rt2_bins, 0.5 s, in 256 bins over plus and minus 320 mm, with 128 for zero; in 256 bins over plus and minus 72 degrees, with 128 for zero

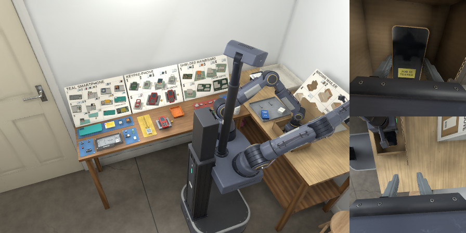R 613 -160 292, 0 22 -98, 100 0 0, 40. L 526 27 15, 0 0 -100, -100 -1 0, 67. Base. Camera -626 -873 1423, 23 68 -70, 94 -33 -1

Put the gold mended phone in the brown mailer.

0 128 128 128 128 128 128 163 128 128 133 128 128 128 63 128 128 128
